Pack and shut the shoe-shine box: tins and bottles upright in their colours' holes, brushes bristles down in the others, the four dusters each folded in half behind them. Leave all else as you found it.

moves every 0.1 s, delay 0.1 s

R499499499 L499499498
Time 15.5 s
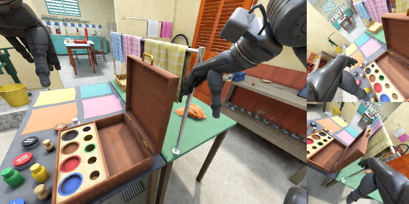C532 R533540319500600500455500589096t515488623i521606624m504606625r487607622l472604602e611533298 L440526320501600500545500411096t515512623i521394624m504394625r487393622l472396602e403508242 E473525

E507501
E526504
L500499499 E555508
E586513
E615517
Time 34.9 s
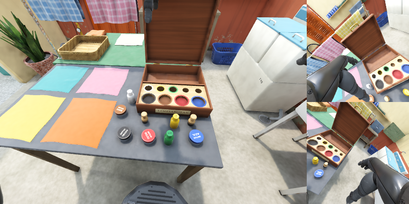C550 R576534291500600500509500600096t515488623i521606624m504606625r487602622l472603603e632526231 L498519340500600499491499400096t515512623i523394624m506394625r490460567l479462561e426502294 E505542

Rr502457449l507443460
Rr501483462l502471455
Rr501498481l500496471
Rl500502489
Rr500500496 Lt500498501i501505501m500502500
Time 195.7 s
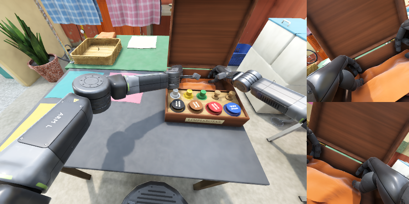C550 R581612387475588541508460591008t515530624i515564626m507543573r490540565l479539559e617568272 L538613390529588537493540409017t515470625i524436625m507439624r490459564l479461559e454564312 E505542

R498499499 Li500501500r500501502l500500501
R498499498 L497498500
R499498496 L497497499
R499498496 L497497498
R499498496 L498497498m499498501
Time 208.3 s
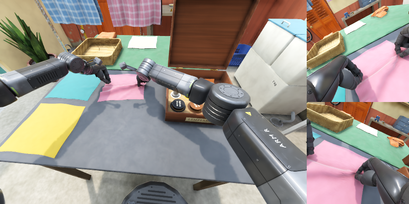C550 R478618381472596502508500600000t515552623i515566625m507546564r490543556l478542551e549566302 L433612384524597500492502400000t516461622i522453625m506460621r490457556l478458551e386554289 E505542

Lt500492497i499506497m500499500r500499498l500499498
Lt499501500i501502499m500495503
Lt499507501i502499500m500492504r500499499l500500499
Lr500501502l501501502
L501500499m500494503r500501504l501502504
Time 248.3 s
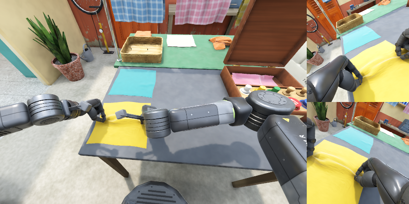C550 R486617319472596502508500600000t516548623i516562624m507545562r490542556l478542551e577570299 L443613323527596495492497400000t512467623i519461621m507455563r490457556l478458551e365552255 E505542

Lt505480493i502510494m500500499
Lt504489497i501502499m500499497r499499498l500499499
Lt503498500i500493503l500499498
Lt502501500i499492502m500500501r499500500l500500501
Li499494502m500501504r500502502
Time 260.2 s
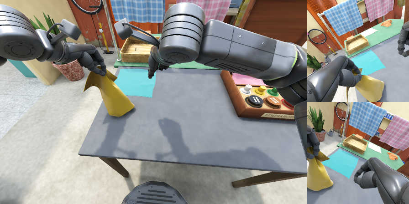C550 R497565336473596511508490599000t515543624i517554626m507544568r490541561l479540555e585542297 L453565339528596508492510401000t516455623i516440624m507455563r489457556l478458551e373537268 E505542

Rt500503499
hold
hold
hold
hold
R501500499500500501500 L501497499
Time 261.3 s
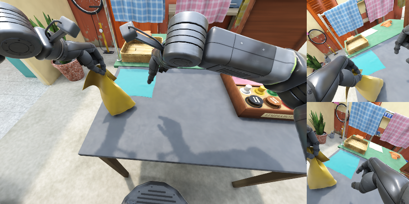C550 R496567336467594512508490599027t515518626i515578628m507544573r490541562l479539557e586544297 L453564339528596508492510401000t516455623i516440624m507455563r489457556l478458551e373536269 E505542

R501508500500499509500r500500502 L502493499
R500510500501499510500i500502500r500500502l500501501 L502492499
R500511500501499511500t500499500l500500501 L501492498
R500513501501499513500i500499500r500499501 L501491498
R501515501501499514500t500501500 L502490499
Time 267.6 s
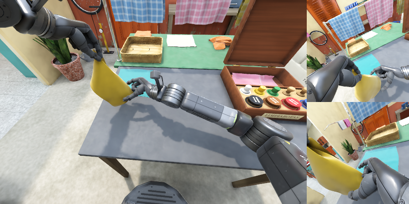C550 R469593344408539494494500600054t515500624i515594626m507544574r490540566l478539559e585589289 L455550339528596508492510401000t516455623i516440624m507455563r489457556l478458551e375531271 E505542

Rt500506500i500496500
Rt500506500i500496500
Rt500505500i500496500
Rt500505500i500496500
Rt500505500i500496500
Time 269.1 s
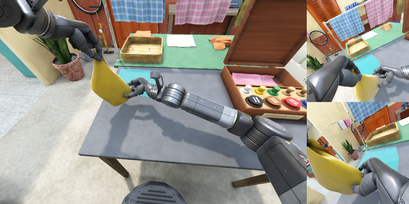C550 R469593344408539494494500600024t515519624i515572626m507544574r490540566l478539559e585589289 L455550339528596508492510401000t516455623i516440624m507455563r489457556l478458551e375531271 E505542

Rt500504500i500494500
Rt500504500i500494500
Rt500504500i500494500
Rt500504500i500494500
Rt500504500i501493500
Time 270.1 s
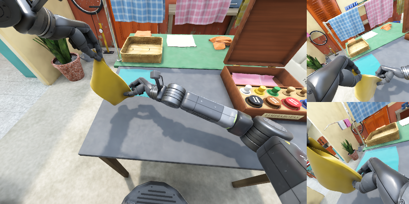C550 R469593344408539494494500600003t515531624i516553626m507544574r490540566l478539559e585589289 L455550339528596508492510401000t516455623i516440624m507455563r489457556l478458551e375531271 E505542

Rt500505500
Rt500505500
Rt500506500
Rt500507500
Rt500508499
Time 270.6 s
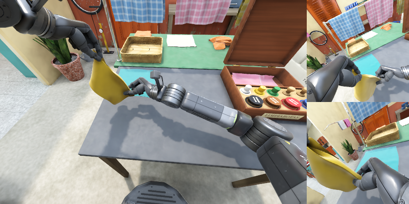C550 R469593344408539494494500600000t515535625i517550625m507544574r490540566l478539559e585589289 L455550339528596508492510401000t516455623i516440624m507455563r489457556l478458551e375531271 E505542

Rt500508499i500501500
Rt501513496i501491497m500500499r500500499
Rt502520492i503482493m500500497r500500497l501500498
Rt503526488i505475488
Rm500500497r500500497l501501497
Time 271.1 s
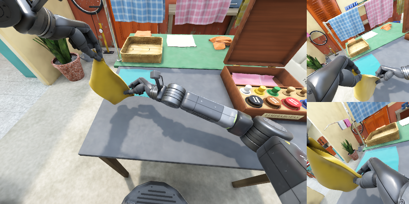C550 R469593344408539494494500600000t514539625i517552626m507544573r490540565l479539559e585589289 L455550339528596508492510401000t516455623i516440624m507455563r489457556l478458551e375531271 E505542

Rt503526489i504476489m500500497r500500497
Rm500500497l501500498
Rm500500497r500500497l500500498
Rm500500497l500500498
Rm500500497r500500497l500500498
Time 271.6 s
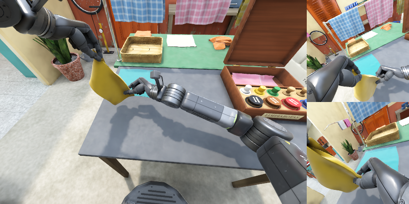C550 R469593344408539494494500600000t515539625i517551626m507544568r491540560l479539555e585589289 L455550339528596508492510401000t516455623i516440624m507455563r489457556l478458551e375531271 E505542

Rm500500497r499501498l500501498
Rm500500497l500501498
Rm500501498r500501499
R502499499r500501499l500501499
R503498498r500501499l500501499
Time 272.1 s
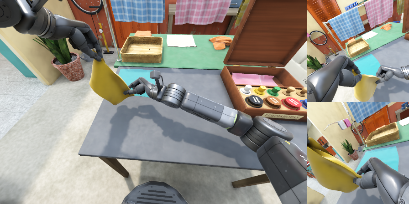C550 R469593344408539494494500600000t515539625i517551626m507544563r490541557l479541552e585589289 L455550339528596508492510401000t516455623i516440624m507455563r489457556l478458551e375531271 E505542

R505497498500501498500r500501499e504494502 L501500499
R507497498500501497500r500501499
R509496498501501496500r500502499 L501501499
R510495497501501495500 L501501499
R512494497501501494500 L501501498
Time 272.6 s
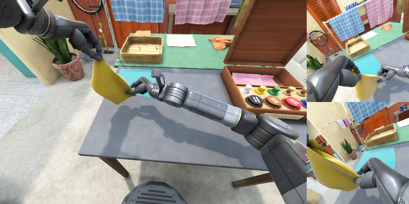C550 R472592344410543496495500600000t515539625i517551626m507545563r490542556l478542551e587586289 L455550339528596508492510401000t516455623i516440624m507455563r489457556l478458551e375531271 E505542

R513493496501501493500 L500502498
R514492496501502492500 L500503499
R515491495501502491500 L501503499
R516490496501502490500 L501502499
R515488495501501490500 L500503499
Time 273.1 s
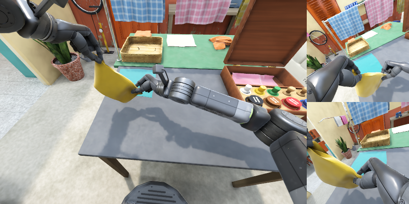C550 R479590342417555499498499600000t515539625i517551626m507545563r490543556l478542551e592580290 L454552339528596507492510401000t516455623i516440624m507455563r489457556l478458551e375532271 E505542

R515487495501502489500 L500503499
R516487495501502489500e506474504 L500504499
R515485494501502489500 L500504499
R514485495501502489500 L501504498
R513484495501502488500 L501504498
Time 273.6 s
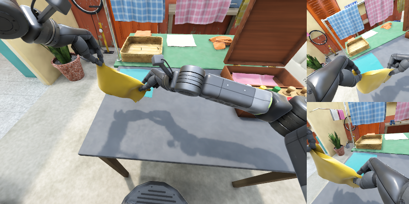C550 R487584340429571503501497600000t515539625i517551626m507545563r490543556l478542551e596567291 L454555339528596508492510401000t516455623i516440624m507455563r489457556l478458551e374534270 E505542

R512483494501502488500 L500504499
R510482494501502488500 L500503499
R509482494501502489500 L501503499
R508482495501502490500 L501504499
R506483495501502490500 L500504499e499500498
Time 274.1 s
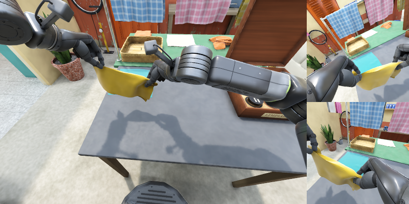C550 R494576338446584507504494600000t515539625i517551626m507545563r490543556l478542551e595555293 L454557339528596508492510401000t516455623i516440624m507455563r489457556l478458551e374535270 E505542

R504483496501502490500 L500503499e498499497
R504484496501502490500 L500502499
R503485496501502491500 L501502499
R502487496501501493500 L501503499
R501488497501501494500 L501502499
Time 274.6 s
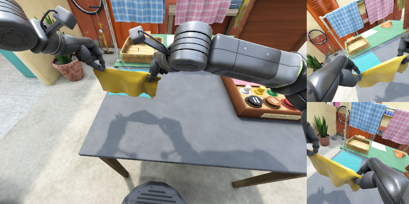C550 R497568337463592510507492599000t515539625i517551626m507545563r490543556l478542551e590544296 L454560340528596508492510401000t516455623i516440624m507455563r489457556l478458551e373535269 E505542

R501489497501501494500 L500501499
R501491497501501495500 L500501499
R500493497500501497500
R501495498500501498500
R501496499 L501499499
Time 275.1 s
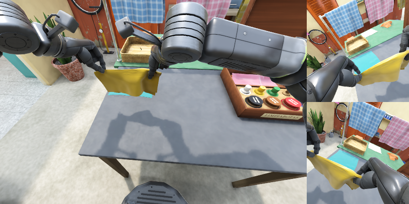C550 R497564336472595512508490599000t515539625i517551626m507545563r490543556l478542551e586538296 L453562340528596508492510401000t516455623i516440624m507455563r489457556l478458551e373536269 E505542

hold
hold
hold
hold
hold
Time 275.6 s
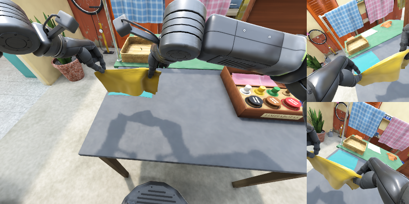C550 R497563336473596512508490599000t515539625i517551626m507545563r490543556l478542551e585537296 L453562340528596508492510401000t516455623i516440624m507455563r489457556l478458551e373536269 E505542

hold
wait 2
B500496500
B501487500
B503477501
B505466501
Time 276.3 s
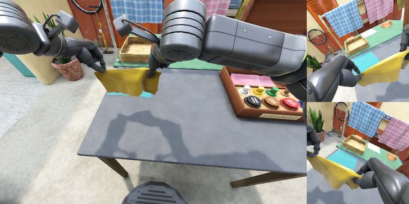C550 R497563336474596512508490599000t515539625i517551626m507545563r490543556l478542551e586537296 L454562340529596508492510401000t516455623i516440624m507455563r489457556l478458551e374536269 E505542

B505457501
B506450502
B507443502
B508438502
B508435502
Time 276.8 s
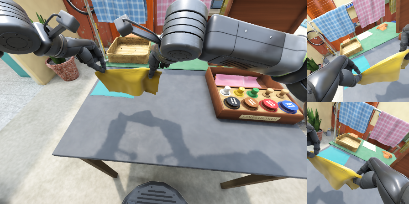C550 R497563336473596512508490599000t515539625i517551626m507545563r490543556l478542551e583537296 L454562340528596508492510401000t516455623i516440624m507455563r489457556l478458551e371536270 E505542

B508433502
B508433502
B508435502
B507439502
B506445502
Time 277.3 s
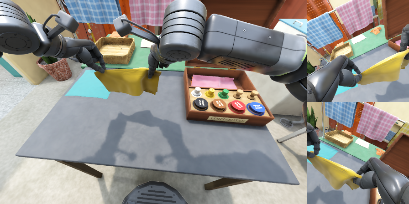C550 R497563336473595512508490599000t515539625i517551626m507545563r490543556l478542551e581537296 L453562340528596508492510401000t516455623i516440624m507455563r489457556l478458551e369536269 E505542

B506452502
B505459501
B504467501
B503478501
B502489500
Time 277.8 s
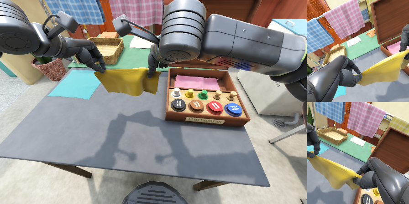C550 R496563336473595512508490599000t515539625i517551626m507545563r490543556l478542551e583537296 L453562340528596508492510401000t516455623i516440624m507455563r489457556l478458551e371536269 E505542

hold
hold
hold
hold
hold
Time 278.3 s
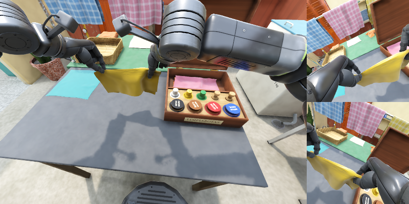C550 R497563336473596512508490599000t515539625i517551626m507545563r490543556l478542551e586537296 L453562340528596508492510401000t516455623i516440624m507455563r489457556l478458551e374536269 E505542

hold
hold
hold
hold
hold
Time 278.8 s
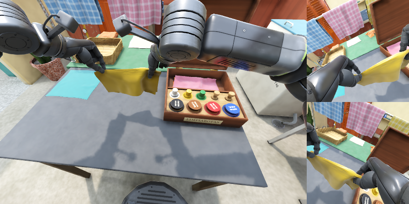C550 R497563336473596512508490599000t515539625i517551626m507545563r490543556l478542551e585537296 L453562340528596508492510401000t516455623i516440624m507455563r489457556l478458551e373536269 E505542

hold
hold
hold
hold
hold
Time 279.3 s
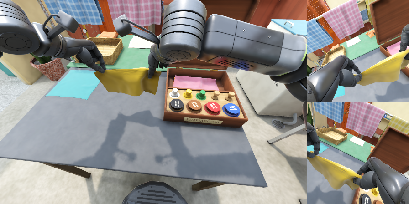C550 R497563336473596512508490599000t515539625i517551626m507545563r490543556l478542551e585537296 L453562340528596508492510401000t516455623i516440624m507455563r489457556l478458551e373536269 E505542

hold
hold
hold
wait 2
R502499500 L502498501
R503498502 L503498503
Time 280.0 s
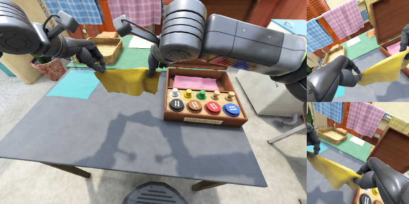C550 R497563336473596512508490599000t515539625i517551626m507545563r490543556l478542551e585537296 L453562340528596508492510401000t516455623i516440624m507455563r489457556l478458551e373536269 E505542

R505498506500501499500 L505498505
R506498508 L506497507501501500500
R508497510501501498500 L508496510501501499500
R510497512 L510496513
R511496515501501498500 L512496515501501499500
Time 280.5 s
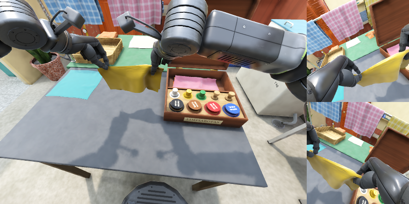C550 R500562340476596513509489599000t515539625i517551626m507545563r490543556l478542551e586537296 L456561344529595508491511401000t516455623i516440624m507455563r489457556l478458551e375535272 E505542

R513496518501501497500 L513495518
R514496521501502497500 L514494520502501499500
R517496522501502497500 L517494522502502499500
R522496521502502497500 L522495521e518491519
R527496519502502497500 L527495519502501499500
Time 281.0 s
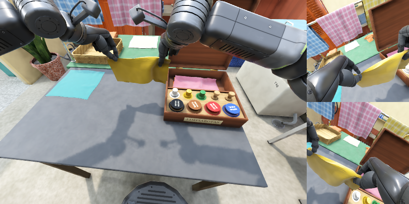C550 R507561351481597515511487599000t515539625i517551626m507545563r490543556l478542551e587537296 L464559356531595509489513401000t516455623i516440624m507455563r489457556l478458551e382533281 E505542

R532497514e517500492 L532495514
R535498509501500500500e522501489 L534498509
R536498506502500500500 L536498506502500500500
R536498504 L537499505
R536499504501500500500 L537499504
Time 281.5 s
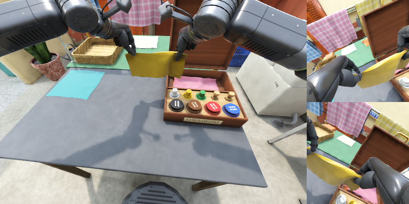C550 R525560358484597517512484598000t515539625i517551626m507545563r490543556l478542551e597538290 L481558362531594511488515402000t516455623i516440624m507455563r489457556l478458551e394528292 E505542

R536499505501500500500 L536499504501500500500e527494516
R536499505 L536499505502500500500e529493515
R535499504501500500500 L535499505e529495514
R535499505502500500500 L535499504e529497513
R535499505 L535499504502500499500e530497512
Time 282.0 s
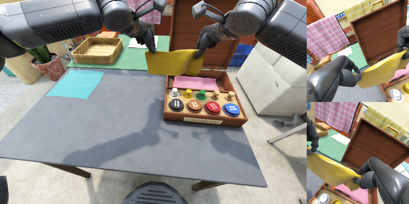C550 R544560361483597519512483598000t515539625i517551626m507545563r490543556l478542551e608541282 L501558365531594512488517402000t516455623i516440624m507455563r489457556l478458551e409525300 E505542

R535499505501500500500 L535499505e531498511
R535498504 L535498505e532499510
R535499504501500499500 L534499504501500500500e534498509
R535499505502500499500 L535498504502500500500
R535501505 L534500504
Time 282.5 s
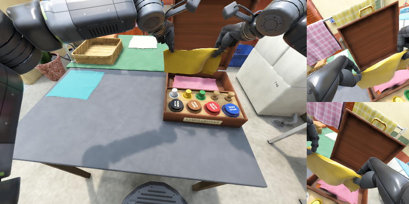C550 R563561365484596521512481597000t515539625i517551626m507545563r490543556l478542551e617544274 L520559369531594514488519403000t516455623i516440624m507455563r489457556l478458551e426524306 E505542

R533505504501500500500 L533506504502500499500t500496499i500504499
R527511503502500500500 L527512503503500499500
R520521500503501499500 L520521500503500499500
R512526498503501499500 L512526498503499499500e511511504
R506526496503500500500e509511488 L507526496503500499500e506509503
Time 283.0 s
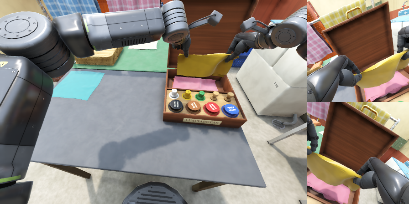C550 R578568367485596524512477597000t515539625i517551626m507545563r490543556l478542551e622549267 L535566371532593518488523403000t516455623i516440624m507455563r489457556l478458551e441528310 E505542

R503523492503500500500 L503523493503500500500
R501515489 L501517489503500500500
R499514486501500500500 L499514486
R499510486501500500500 L498510486
R499506488 L498506488
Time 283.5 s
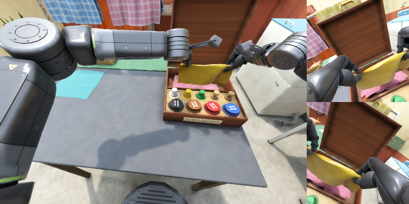C550 R580578361485595528512473596000t515539625i517551626m507545563r490543556l478542551e627553260 L537576366533592522488527404000t516455623i516440624m507455563r489457556l478458551e441530310 E505542

R498503490 L498503490501500500500
R498501493 L498501492
R498500495501499499500 L498500495
hold
R499499498500500500500
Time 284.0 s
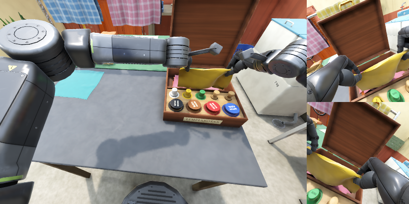C550 R580580358485594529511472595000t515539625i517551626m507545563r490543556l478542551e629554256 L536577362532592523488528405000t516455623i516440624m507455563r489457556l478458551e440531311 E505542

hold
hold
R499498499
hold
R498498499 L498499498
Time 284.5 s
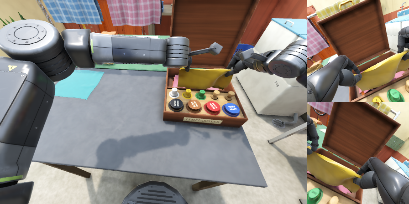C550 R580580358485594529512473595000t515539625i517551626m507545563r490543556l478542551e629554256 L536577362532592522488527405000t516455623i516440624m507455563r489457556l478458551e440531311 E505542

R497498499 L497499498
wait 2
R498498499
hold
L498499499
R499500500 L498501499
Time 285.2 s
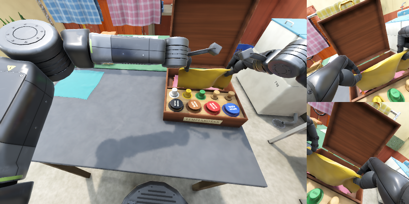C550 R579580358485594529512473595000t515539625i517551626m507545563r490543556l478542551e629554256 L536577362532592522488527405000t516455623i516440624m507455563r489457556l478458551e439531310 E505542

R499503500 L498503500
R498506500 L498506500501500499500
R498508500501500500500 L498508501
R498510501 L498512502501500500500e502505501
R498511503502500500500 L498513505501500500500
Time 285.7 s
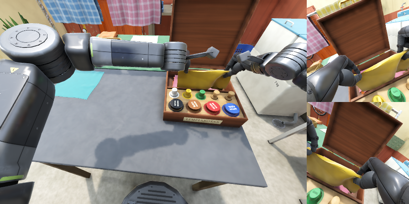C550 R579583358485594529512472595000t515539625i517551626m507545563r490543556l478542551e629555256 L535580362533592523488528405000t516455623i516440624m507455563r489457556l478458551e439533311 E505542

R499512508502500499500 L500513509502500500500
R499513512502500499500 L500513513502500500500
R500512515502500500500 L500512516503500499500
R501511515502500500500 L501512517503500499500
R501510515503500499500 L501512516502500500500
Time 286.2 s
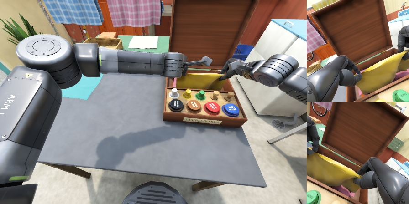C550 R579590364485593532511469594000t515539625i517551626m507545563r490543556l478542551e627558259 L536588369533591526488531406000t516455623i516440624m507455563r489457556l478458551e441539312 E505542

R502510515 L501511516503500500500e510510502
R501510514503500500500 L501512515503500499500e508509501
R501511514 L501512515503500499500
R500511515503501500500 L500512516
R500512515503501499500 L501513515503500500500
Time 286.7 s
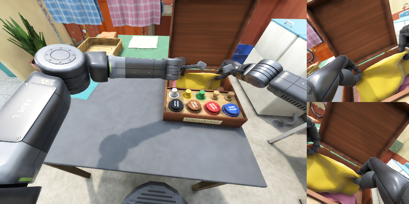C550 R580597372485592536511465593000t515539625i517551626m507545563r490543556l478542551e624562263 L537596378534589530489536407000t516455623i516440624m507455563r489457556l478458551e445545313 E505542

R501513513503500499500 L501513515503500499500
R501512512503500500500 L501513514503500499500
R500511509503500500500 L501512512503500499500
R500509508503500500500 L500511510
R500508506503500499500 L499508508502500500500
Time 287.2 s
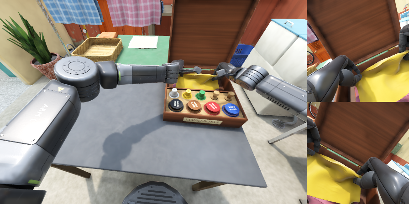C550 R581604380486590541511461591000t515539625i517551626m507545563r490543556l478542551e621567267 L538603386534587534489540409000t516455623i516440624m507455563r489457556l478458551e449552313 E505542

R499506504 L500506506502500500500
R499504502501500500500 L500504504
R500502501501500500500 L499501503
Re499498502 L499500501
hold
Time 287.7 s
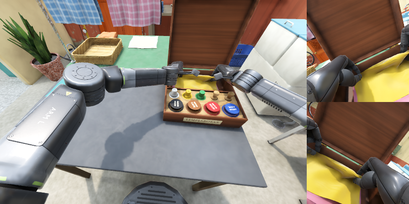C550 R581608382486589543511458590000t515539625i517551626m507545563r490543556l478542551e619569268 L538607390534587536489542410000t516455623i516440624m507455563r489457556l478458551e451556313 E505542

hold
R499499499
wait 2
R499499501 L499499499501500500500
R500500503 L499500500
R500501506501500500500 L499502501
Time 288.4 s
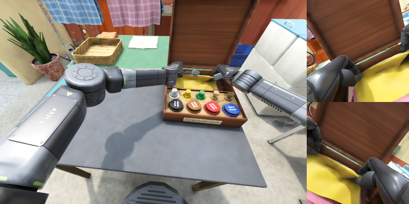C550 R581608383487589543511458590000t515539625i517551626m507545563r490543556l478542551e619569269 L538607390534587536489542410000t516455623i516440624m507455563r489457556l478458551e452556313 E505542

R500502508 L499502501501500499500
R500502507501500500500 L499502501
R500501505 L499500501501500500500
L499499500
hold
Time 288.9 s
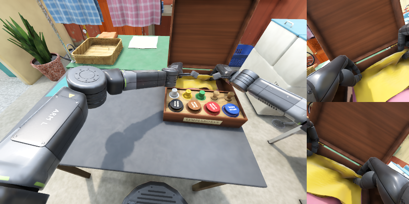C550 R582610387486589544511457590000t515539625i517551626m507545563r490543556l478542551e617570271 L539609391535586537489543411000t516455623i516440624m507455563r489457556l478458551e452558312 E505542

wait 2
R499498499t503523490i504479490m500500501r499500501 Lt500498499m500500501r500500501l500500501
R499497498t501510495i501493496m500499505r499499502l501498502 L499498498t499506501i500501500m500500504r500501502l500500503
R499496497t501495499i499509500m500498508r500498505l500499504 Lt499514502i499496501m499501509r500501505l500501505
R499496496t500490500i498514500m500500506r500497508l500498505 L499497498t499516501i499494501m499501509r500501506l501502504e502496500
R498496496t501489500i499515500m500500503 L499497497r500501504l501501503
